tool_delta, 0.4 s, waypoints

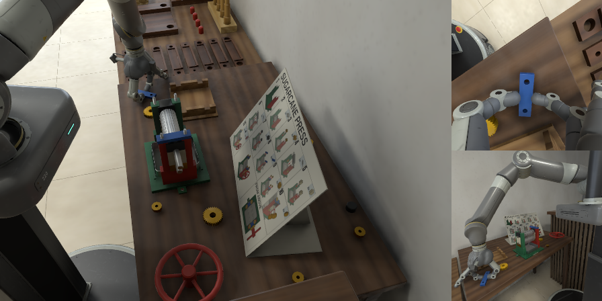R -296 842 1074, 1 100 2, 33 -2 94, 18, tips 0 -23 157, 30 122 159, 0 18 159, -30 118 163. Base. Camera 845, 0 73 69, 100 0 0

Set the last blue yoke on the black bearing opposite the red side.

R499498496499500501485t500516491i500488510m500473484r500492506 B500500500
